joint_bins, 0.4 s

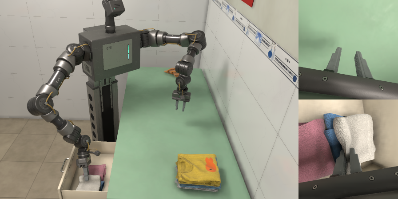R joints 59 54 -123 96 -4 -49 -127, 476 -438 680, 54 -20 -82, 65 -51 56, 9. L joints 102 29 -122 107 -62 3 -70, 501 229 907, 0 0 -100, -82 -57 0, 32. Torso joints 758. Base. Camera 1461 -803 1838, -66 53 -53, 61 79 3

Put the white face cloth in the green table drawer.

129 130 129 136 125 123 129 56 128 128 128 128 128 128 128 74 128 128 128 128
